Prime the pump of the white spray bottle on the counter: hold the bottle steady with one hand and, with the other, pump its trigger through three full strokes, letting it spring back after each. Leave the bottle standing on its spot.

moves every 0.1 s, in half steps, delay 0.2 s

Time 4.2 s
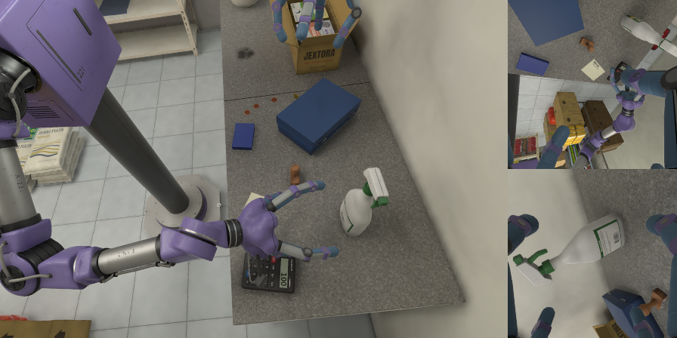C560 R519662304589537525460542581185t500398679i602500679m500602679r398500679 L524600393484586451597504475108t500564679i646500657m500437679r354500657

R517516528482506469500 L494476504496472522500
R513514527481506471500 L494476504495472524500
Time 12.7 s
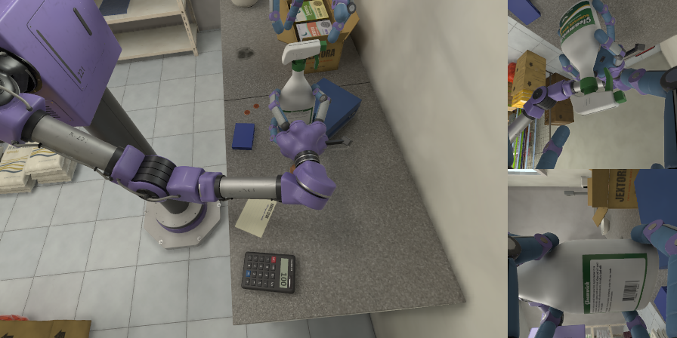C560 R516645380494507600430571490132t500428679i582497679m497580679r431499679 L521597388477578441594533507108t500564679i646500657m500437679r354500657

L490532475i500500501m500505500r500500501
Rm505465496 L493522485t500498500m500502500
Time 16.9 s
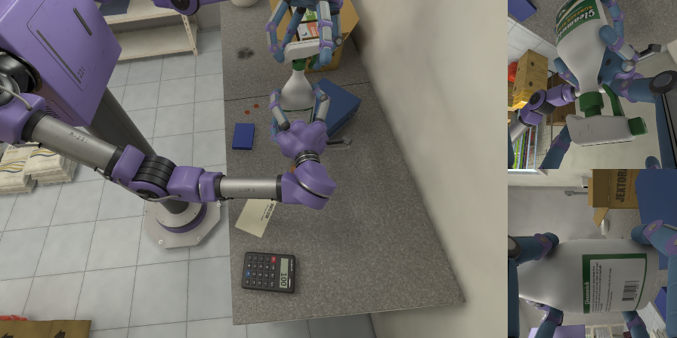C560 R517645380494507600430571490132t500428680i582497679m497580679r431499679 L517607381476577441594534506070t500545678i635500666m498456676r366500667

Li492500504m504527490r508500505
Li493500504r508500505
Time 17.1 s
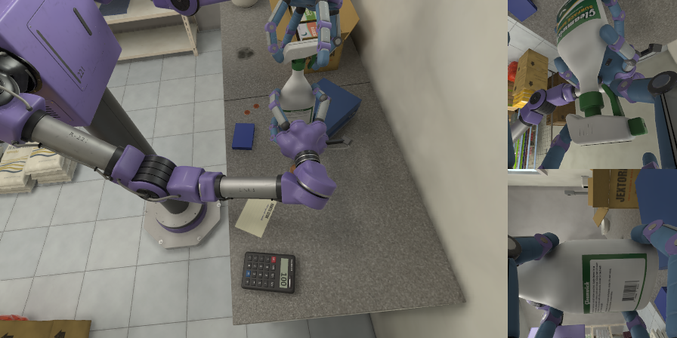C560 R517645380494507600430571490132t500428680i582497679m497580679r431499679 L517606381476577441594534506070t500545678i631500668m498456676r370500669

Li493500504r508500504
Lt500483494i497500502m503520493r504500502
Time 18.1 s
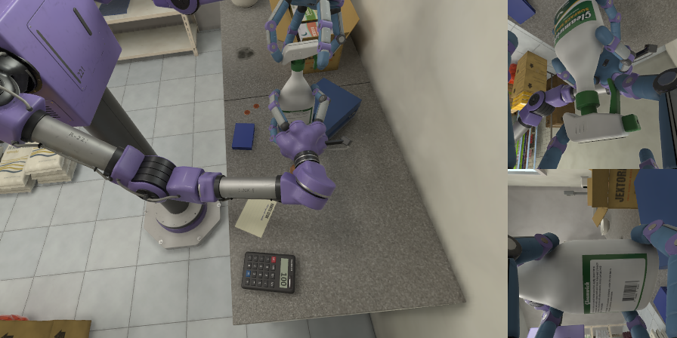C560 R516646380494507600430571490132t500428680i582497679m497580679r431500679 L518606381477578441594533506090t500556678i630500670m499446677r371500670

L503500499t500500501r491500493
L503500499i504500496
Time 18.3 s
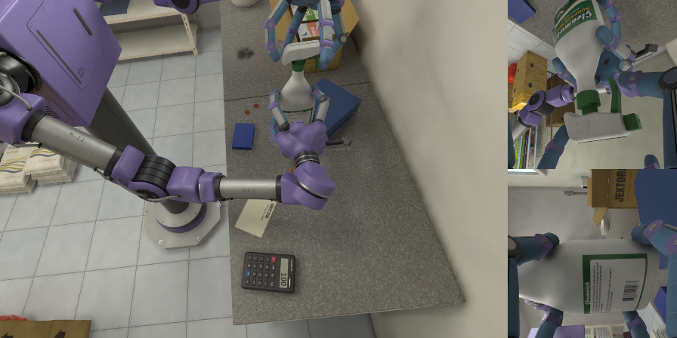C560 R516646380494507600430571490132t500428680i582497679m497580679r431500679 L518606381477578441594533506100t500560678i637500665m499440678r364500665

Rt500508499m506463495 Lt500499500i502500498
Lt500494500m500505500r499500499
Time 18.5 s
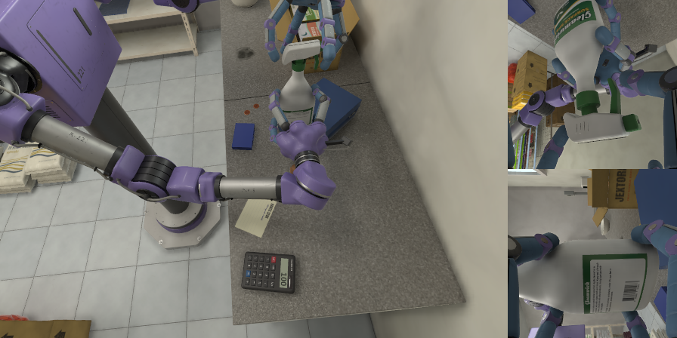C560 R516646380494507600430571490132t500428680i582497679m497580679r431500679 L518606381477578441594533506102t500561678i644500659m500439678r357500660

Lt500488500m500512500r499500499
L497500501t500488500
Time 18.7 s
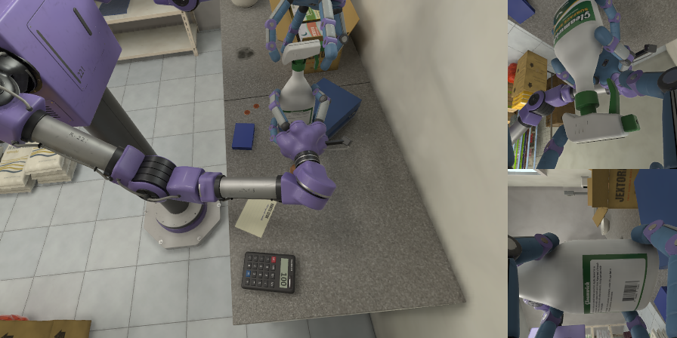C560 R516645380494507600430571490132t500428680i582497679m497580679r431500679 L518606381477578441594533506101t500560679i645500658m500440679r355500659

L496500500t500489500m500511500
Lt500496498i499500501m500505498r501500501
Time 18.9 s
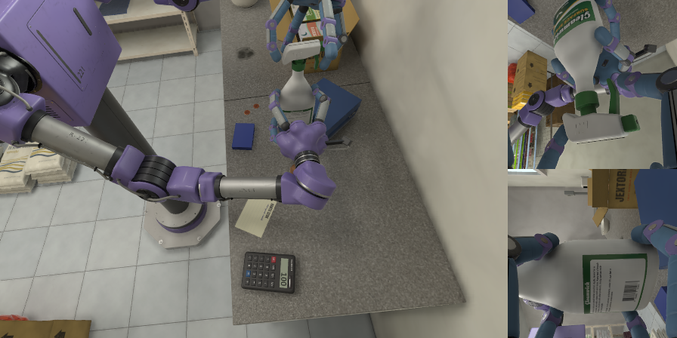C560 R516645380494507600430571490132t500428679i582497679m497580679r431500679 L518606381477578441594533506092t500555679i646500658m500444679r355500658

L494500498t500487495i494500505m500518494r505500504
Lt500479491i493500506m500530488r507500506
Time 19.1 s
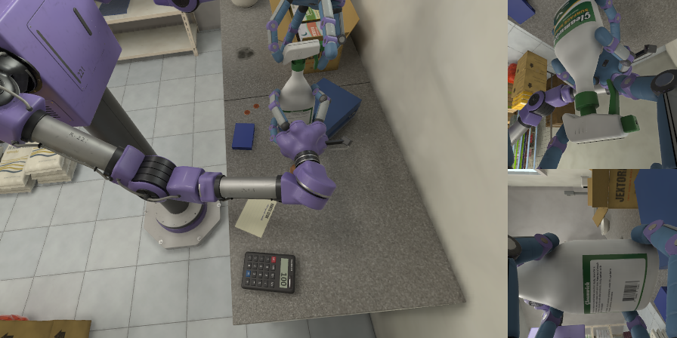C560 R516645380494507600430571490132t500429679i582497679m498580679r431500679 L518606381477578441594533506083t500551680i646500657m500448679r354500658

L496500500t500476491i492500506m500531488r508500506
L496500500t500476491i492500506m501531488r508500506
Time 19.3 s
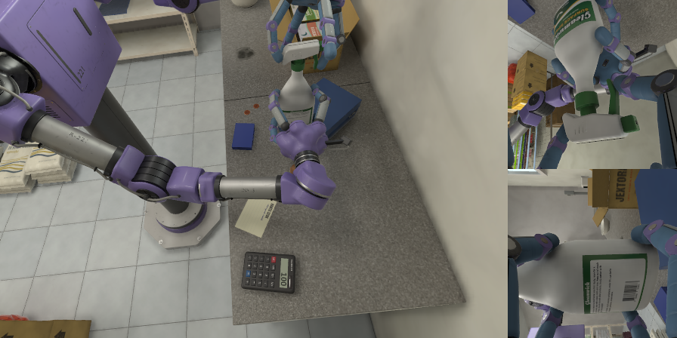C560 R516645380494507600430571490132t500429679i582497679m497580679r431500679 L518606381477578441594533506083t500551679i645500659m500449678r355500659

Rr522502496 L497498501t500477492i492500506r508500506
L499496502t500477491i492500505m503527490r508500505
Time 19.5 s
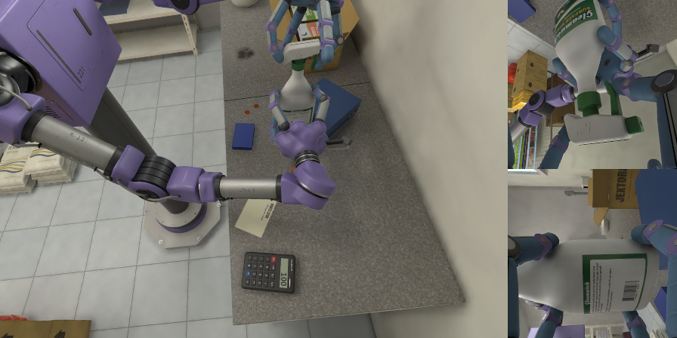C560 R517645380494507600430571490132t500428679i582497679m497580679r431499679 L517607381476577441594533506073t500547678i638500664m498455676r362500664

Li492500505r508500505
Rm507463495 Li492500505m504526490r508500505
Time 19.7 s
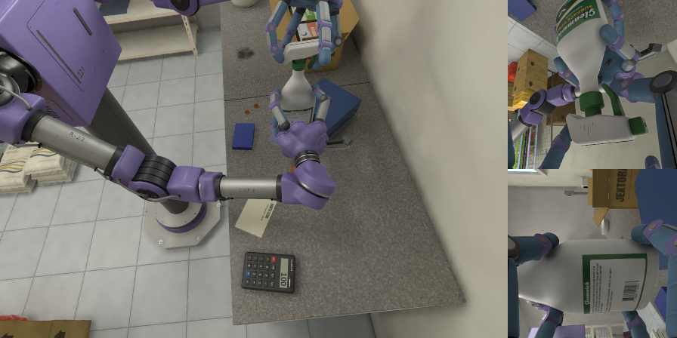C560 R517645380494507600430571490132t500428679i582497679m497580679r431499679 L517607381476577441594534506070t500546678i635500666m498456676r365500666

Li492500505m504527490r508500505
Li491500505r509500505
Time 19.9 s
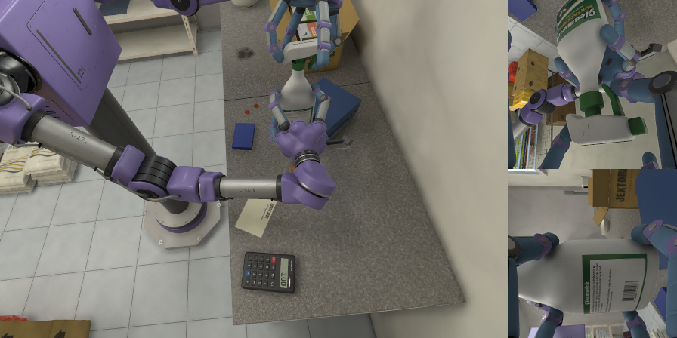C560 R517645380494507600430571490132t500428679i582497679m497580679r431499679 L517607381476577441594534506070t500545678i629500670m498456676r371500670

Ri461511495
Lt500489496i499500501m502514496r501500500
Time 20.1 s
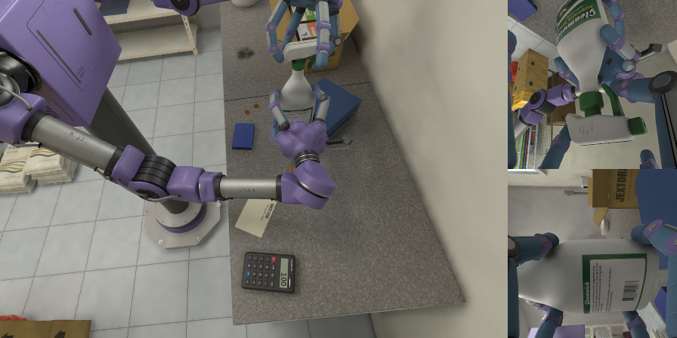C560 R517645380494507600430571490132t500428679i582497679m497580679r431499679 L517607381476577441594534506070t500545678i624500673m498456676r376500673

L504498501t500500499i505500497m500501500r495500497
Lt500502500i505500497m500498500
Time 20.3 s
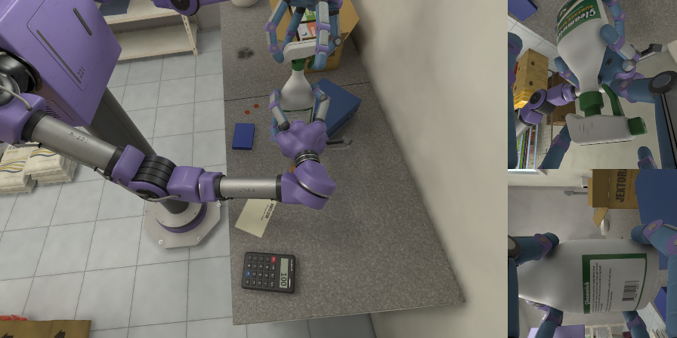C560 R517645380494507600430571490132t500428679i582497679m497580679r431499679 L517607381476577441594534506070t500545678i620500675m498456676r380500675

L504498500t500502499m500498499r496500498
L503498499t500506500i507500496m499492500r493500496
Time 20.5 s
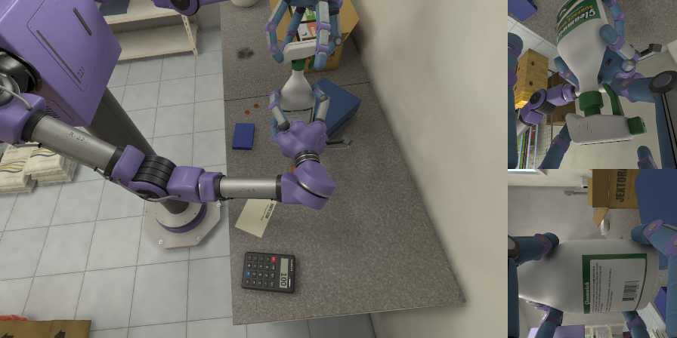C560 R516645380494507600430571490132t500428679i582497679m497580679r431500679 L517606381476577441594534506075t500548678i622500675m499454677r379500674

L503500499t500514499i513500492m500483500r487500492
L503500499t500516500i515500490m500481501r485500490
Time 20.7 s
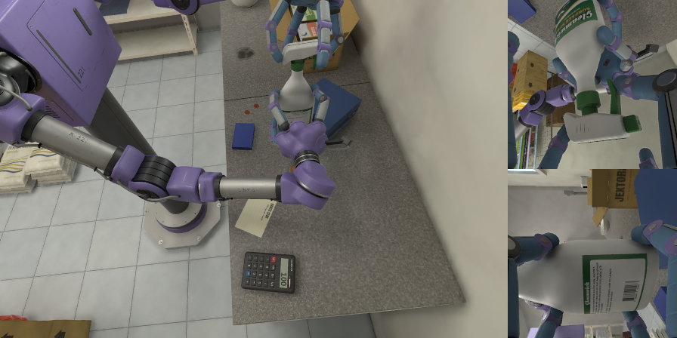C560 R516646380494508600430571490132t500428679i582497679m497580679r431500679 L518606381477578441594533506083t500553679i624500673m499450678r376500673

R500494500502500501500 L504500500t500510500i514500490m501489501r486500490
L503496503t500502501i510500492m501497501r491500492
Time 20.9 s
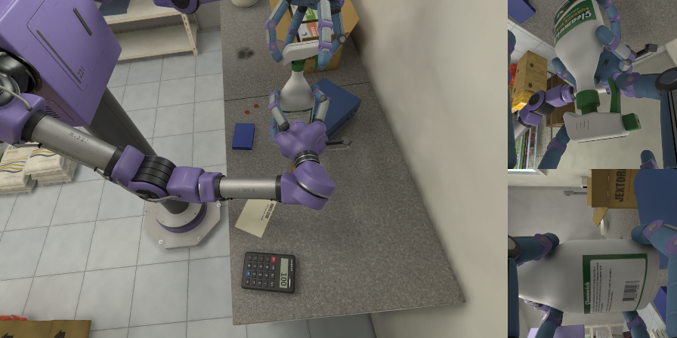C560 R516646380494508600430571490132t500428679i582497679m497580679r431500679 L518606381477578441594533506094t500558678i630500670m499444678r370500670

L504486512t500498500r494500495
L506472524500498500500t500498500
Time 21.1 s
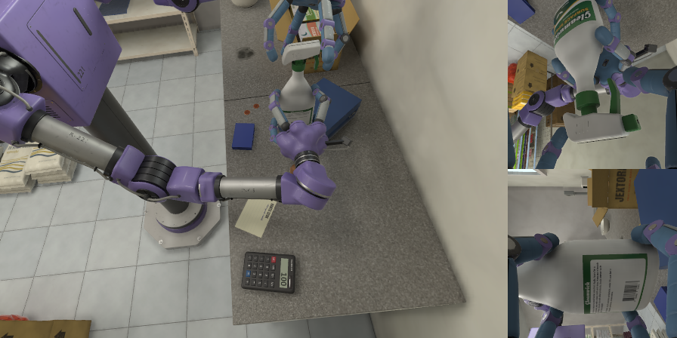C560 R516645380494507600430571491132t500428679i582497679m497580679r431500679 L518606381477578441594533506116t500568678i642500662m499433678r358500661

L509456538498496499500i503500497m500501500r495500496
R501498498500502500500 L511446545499496497500r498500498
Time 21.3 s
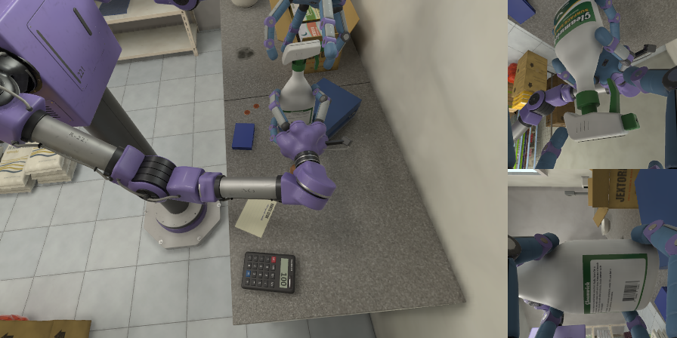C560 R517645380494507600430571491132t500428679i582497679m497580679r431500679 L519604382477578441594533506114t500567679i644500660m500433679r357500661

R505498493500506500500 L510446547501496498500
R509498482500512500500 L508456535r498500498
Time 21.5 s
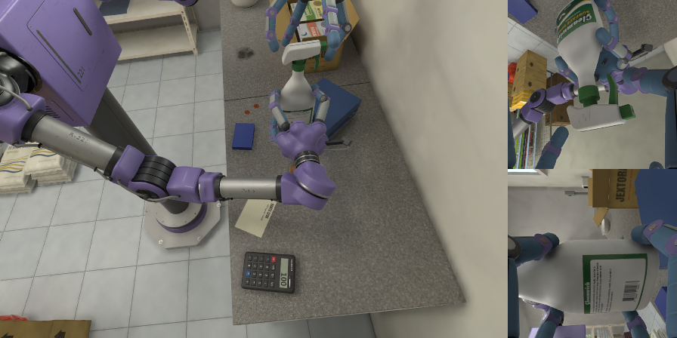C560 R517645380494507600430571491132t500428679i582497679m497580679r431500679 L520599387478577440594532508113t500566679i643500660m500434679r355500659

R517498468500520500500 L506472524500498500500
R521498457500528500500 L503484514
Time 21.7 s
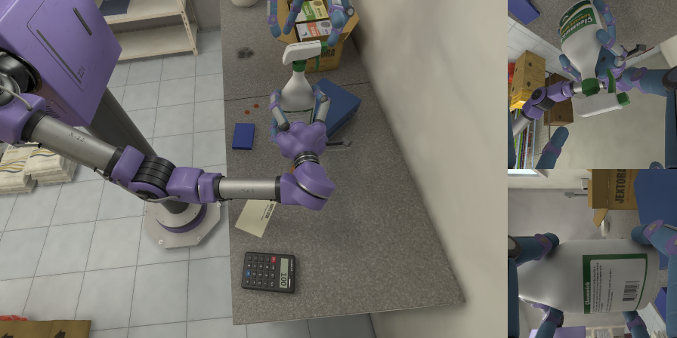C560 R517645379497507600429570493132t500428679i582497679m497580679r431500679 L521594391480578441594532509113t500566679i644500660m500434679r357500660

R524496449500536500500t500507500
R527496446503538499500
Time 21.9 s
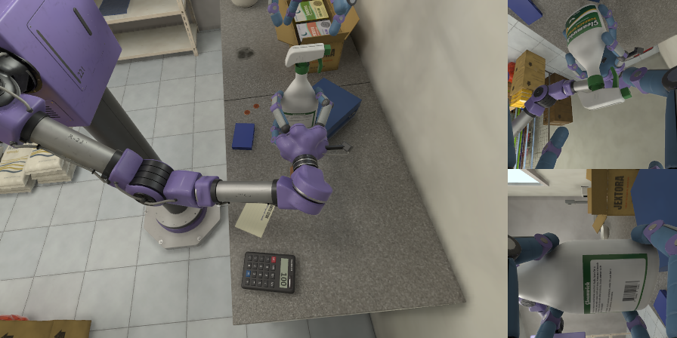C560 R519646377502507600429570496132t500428679i582497679m497580679r431500679 L522592393480578440594532509113t500566679i644500660m500434679r356500660

R528498444503538499500
R530500445500538500500
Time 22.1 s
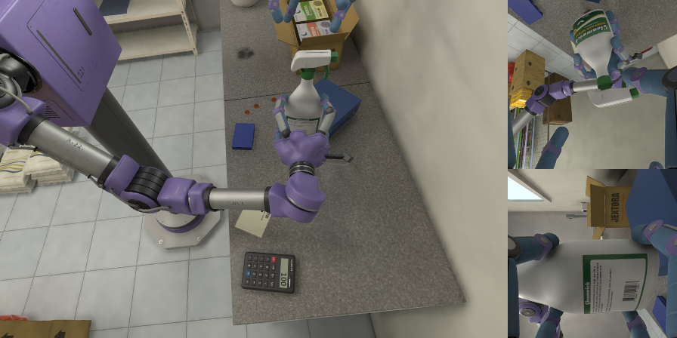C560 R522646372514508599429570504132t500428679i582497679m497580679r431500679 L522591394480578440594532510113t500566679i644500660m500434679r356500659

R527498446500540500500
R527498446503540499500
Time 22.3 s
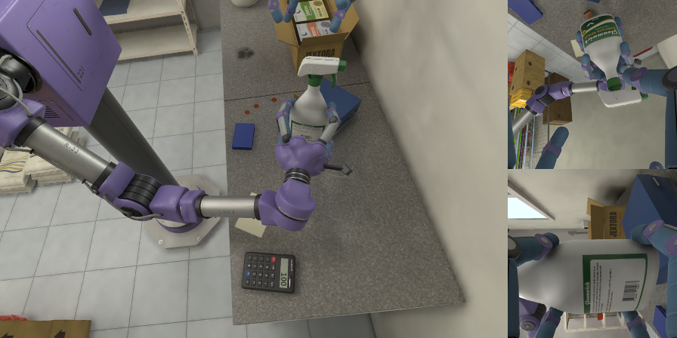C560 R525646366527507596430570514132t500428680i582497679m497580679r431500679 L522591394480578440594532510113t500566679i644500660m500434679r356500659

R530502445503540499500
R529502447501538498500
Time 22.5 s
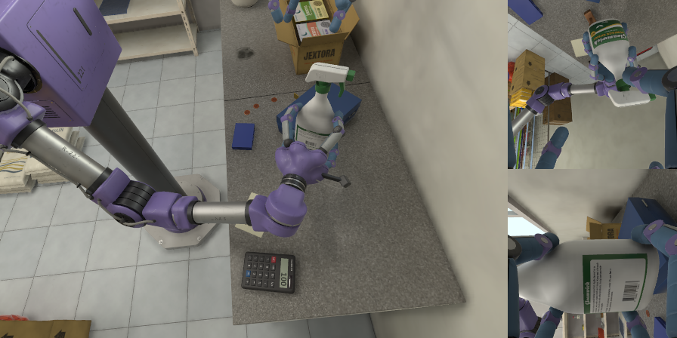C560 R529646360540508591433570523132t500428680i582497679m497580679r431500679 L522591394480578440594532509113t500566679i644500660m500434679r356500659

R529502447500538500500
R529504447500540500500
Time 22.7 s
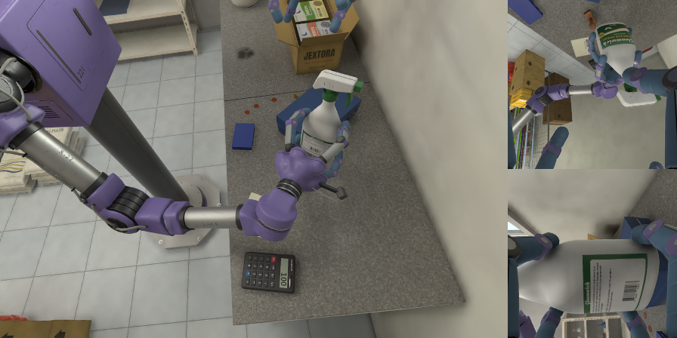C560 R533646353555507583438570535132t500428680i582497679m497580679r431500679 L522591394480578440594532509113t500566679i644500660m500434679r356500659

R529506447501540498500
R531508448499540497500
